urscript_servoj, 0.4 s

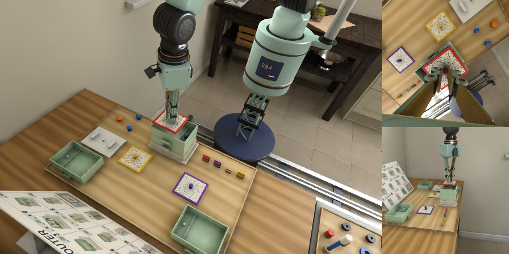R joints 17 46 101 0 33 29, 789 -226 184, 0 0 -100, -71 -70 0, 13. Torso joints 259. Base. Camera 1316 78 784, -63 -26 -73, -47 88 9
servoj([0.2891, 0.7953, 1.7630, 0.0018, 0.5826, 0.5040])
rq_move(237)
set_torso([0.259])
set_base([0.000, 0.000, 0.0000])

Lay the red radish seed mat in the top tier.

servoj([0.2898, 0.8401, 1.7632, 0.0025, 0.5380, 0.5027])
rq_move(243)
set_base([0.000, 0.000, 0.0001])
